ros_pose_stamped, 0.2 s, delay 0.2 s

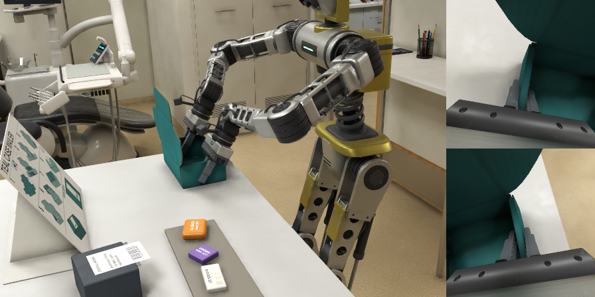R 499 -124 896, 53 6 -84, 10 -100 -1, 17. L 477 82 875, 54 5 -84, 12 -99 2, 9. Base. Camera 700 1446 1502, -19 -91 -36, -97 23 -5
right_pose: {position: {x: 0.4994, y: -0.1235, z: 0.8960}, orientation: {x: -0.959, y: -0.046, z: -0.278, w: 0.016}}
right_gripper: {position: 0.0171}
left_pose: {position: {x: 0.4773, y: 0.0816, z: 0.8751}, orientation: {x: -0.957, y: -0.060, z: -0.283, w: 0.007}}
left_gripper: {position: 0.0089}
base: {forward: 0.0000, left: 0.0000, turn_left: 0.000}

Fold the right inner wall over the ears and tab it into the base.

right_pose: {position: {x: 0.5023, y: -0.1254, z: 0.8981}, orientation: {x: -0.958, y: -0.042, z: -0.282, w: 0.011}}
right_gripper: {position: 0.0081}
left_pose: {position: {x: 0.4757, y: 0.0830, z: 0.8709}, orientation: {x: -0.957, y: -0.051, z: -0.286, w: 0.014}}
left_gripper: {position: 0.0002}
base: {forward: 0.0001, left: 0.0000, turn_left: 0.000}
